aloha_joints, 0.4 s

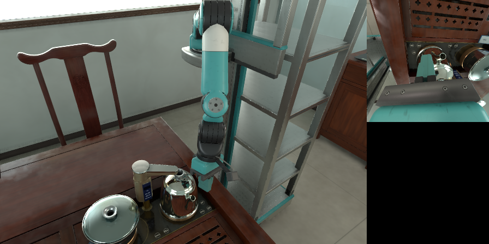R joints -55 69 85 3 13 132, 561 340 126, 18 15 -97, 96 19 20, 0. Torso joints 838. Camera 900 713 714, -46 -68 -57, -83 56 1
[-0.953, 1.198, 1.487, 0.060, 0.233, 2.302, 0.00, 0.838]

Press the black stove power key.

[-1.028, 1.311, 1.349, 0.173, 0.393, 2.076, 0.00, 0.838]
